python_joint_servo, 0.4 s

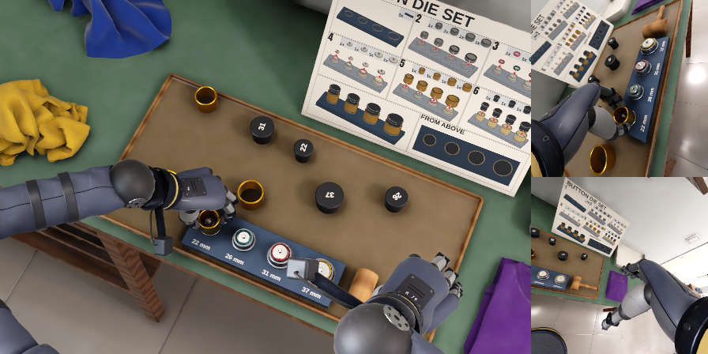R joints 128 19 -80 103 -87 100 -96, 433 5 396, 0 0 -100, 100 0 0, 96, tips 15 -12 123, 21 106 124, 4 106 125, -13 107 122, -28 104 102. L joints 46 90 -59 119 84 -42 0, 447 355 57, -1 0 -100, -87 50 0, 31, tips 15 -23 124, 24 -69 125, 6 -69 125, -10 -43 56, -22 -42 51. Torso joints 621. Camera 147 -38 1321, 31 27 -91, 65 -76 0
right.servo_j([2.227, 0.326, -1.397, 1.792, -1.521, 1.742, -1.671])
right.gripper.move(0.096)
right.move_thumb(0.015, -0.012, 0.123)
right.move_index(0.021, 0.106, 0.124)
right.move_middle(0.004, 0.106, 0.125)
right.move_ring(-0.013, 0.107, 0.122)
right.move_little(-0.028, 0.104, 0.102)
left.servo_j([0.808, 1.563, -1.032, 2.076, 1.462, -0.736, -0.003])
left.gripper.move(0.031)
left.move_thumb(0.015, -0.023, 0.124)
left.move_index(0.024, -0.069, 0.125)
left.move_middle(0.006, -0.069, 0.125)
left.move_ring(-0.010, -0.043, 0.056)
left.move_little(-0.022, -0.042, 0.051)
torso.move(0.621)

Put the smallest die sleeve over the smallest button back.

left.servo_j([0.812, 1.565, -1.028, 2.077, 1.468, -0.742, -0.004])
left.gripper.move(0.035)
left.move_thumb(0.015, -0.020, 0.125)
left.move_index(0.024, -0.072, 0.125)
left.move_middle(0.005, -0.071, 0.125)
left.move_little(-0.021, -0.042, 0.051)
